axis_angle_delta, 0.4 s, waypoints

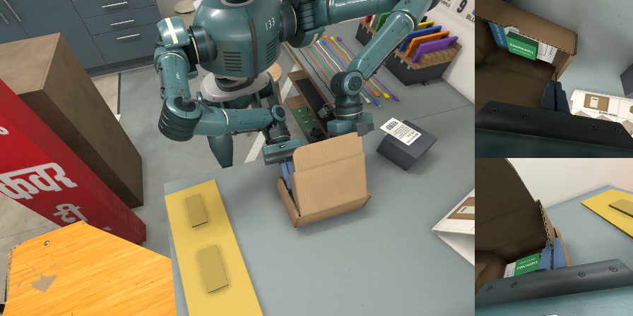R 506 -40 98, 93 -14 -35, -18 -98 -8, 2. L 514 143 126, 59 -5 -80, -2 100 -7, 2. Base. Camera 801 -260 724, -57 15 -81, 34 94 -7

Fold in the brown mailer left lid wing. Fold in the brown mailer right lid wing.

right position: -0.1 -0.1 -0.4; rotation: -0.44 -0.87 0.22 2.9; gripper: 0.3
left position: -0.3 0.2 -0.6; rotation: 0.07 -0.93 -0.37 2.5; gripper: 0.3
base: 0.0 0.0 0.0
